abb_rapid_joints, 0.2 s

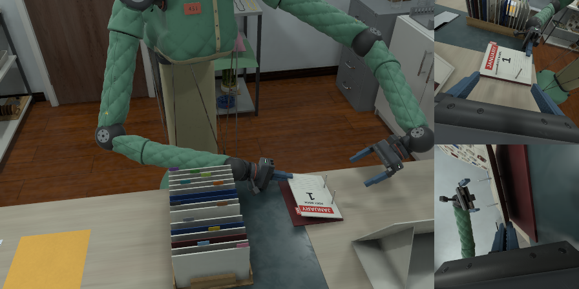R joints 25 27 -54 96 89 -23 32, 711 100 44, 34 91 -25, -6 -24 -97, 3. L joints 58 44 -71 66 129 -79 82, 856 283 127, -23 -81 -54, -96 27 0, 110. Torso joints 778. Base. Camera 1575 -504 1012, -74 28 -62, 38 92 -3
T_ROB_R: MoveAbsJ [24.5,26.9,-54.4,96.0,88.5,-23.1,32.3], vmax, fine, tool0;
T_ROB_R: g_MoveTo 3.3;
T_ROB_L: MoveAbsJ [57.9,43.6,-70.6,66.3,128.9,-78.7,82.2], vmax, fine, tool0;
T_ROB_L: g_MoveTo 110.0;
Set_torso [778.1];
Set_base [0.0,0.0,0.0];

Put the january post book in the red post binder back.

T_ROB_R: MoveAbsJ [24.5,26.9,-54.4,96.0,88.6,-23.1,32.1], vmax, fine, tool0;
T_ROB_R: g_MoveTo 43.3;
